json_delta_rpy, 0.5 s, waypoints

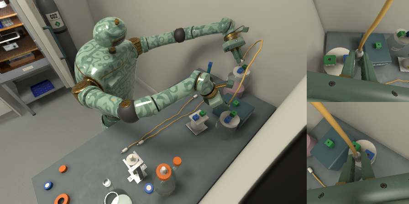R 757 -34 222, 63 28 -72, 41 -91 0, 14. L 772 292 267, 60 -49 -63, -62 -78 1, 14. Base. Camera 687 -574 772, -33 59 -74, 90 43 -6

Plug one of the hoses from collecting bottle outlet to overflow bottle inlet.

{"right": {"position": {"x": 40.6, "y": 28.3, "z": -17.0}, "rotation": {"roll": 0.5, "pitch": -1.1, "yaw": -0.3}, "grip": 0.00}, "left": {"position": {"x": 15.3, "y": 10.0, "z": -13.5}, "rotation": {"roll": -2.3, "pitch": -3.3, "yaw": 2.2}, "grip": 0.00}, "base": {"forward": 0.1, "left": -0.1, "turn_left": 0.0}}
